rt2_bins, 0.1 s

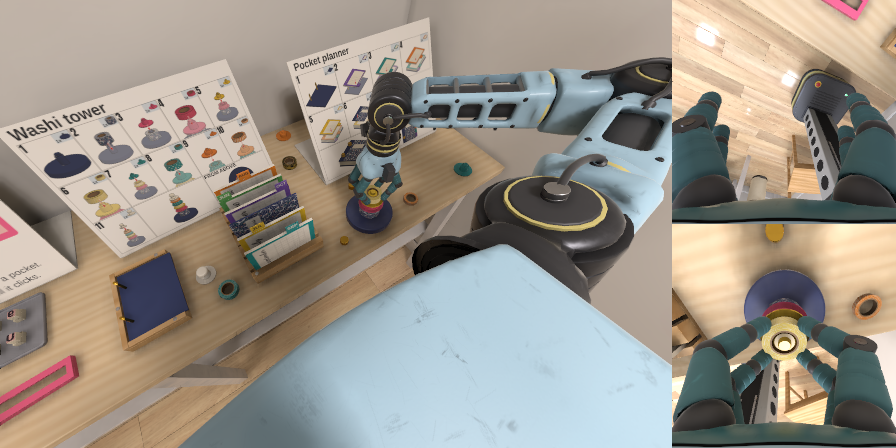R 331 -345 94, 0 0 -100, -38 -93 0, 23, tips 19 -19 130, 19 20 131, -19 20 131, -19 -20 130. L 267 433 249, -1 0 -100, 34 -94 -1, 112, tips 19 66 131, 19 -66 131, -19 -66 131, -19 66 131. Base. Head -40 59. Camera 104 -44 557, 40 -33 -85, -64 -77 0

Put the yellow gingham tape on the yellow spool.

0 128 128 126 128 128 128 237 128 128 128 128 128 128 128 128 128 128 128 128 128 128 128 128 128 128 0 128 128 128 128 128 128 128 128 128 128 128 128 128 128 128 128 128
